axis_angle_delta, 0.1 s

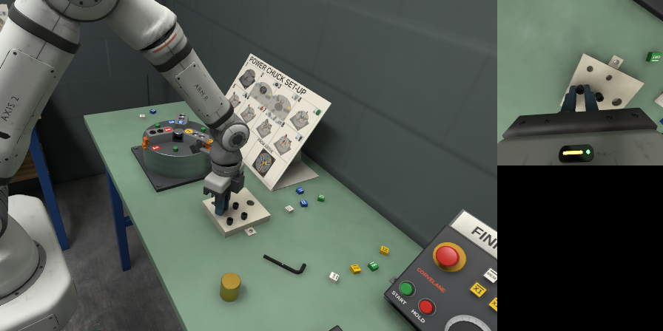R 523 -70 902, 0 0 -100, 90 43 0, 15. Base. Camera 146 -556 1474, 55 60 -58, 79 -61 12

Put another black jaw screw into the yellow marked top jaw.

position: 0.0 0.0 1.3; gripper: 0.0
base: 0.0 0.0 0.0
